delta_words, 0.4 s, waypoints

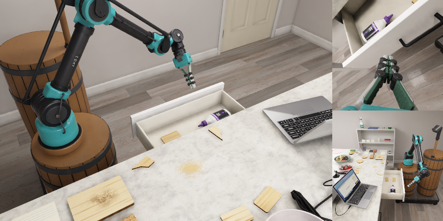R 122 867 1208, 36 75 -55, -84 52 16, 0. Camera 969, -1 65 76, 100 1 0

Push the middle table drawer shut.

R right 5 down 51 near 9 tipnear 5 ccw 2 tipleft 2 open 1
